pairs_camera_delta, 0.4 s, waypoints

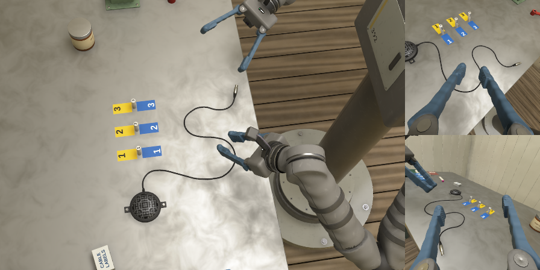R 56 -224 1305, -65 71 -26, -70 -70 -14, 124. L 66 22 1252, -60 -17 78, 62 -72 33, 30. Camera 1271, 4 -39 -92

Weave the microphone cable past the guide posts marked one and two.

R: position x=+0 y=+0 z=+0 rotation rx=+0.0 ry=-0.1 rz=-0.2 | L: position x=-2 y=-23 z=+66 rotation rx=-5.5 ry=+5.3 rz=-9.3
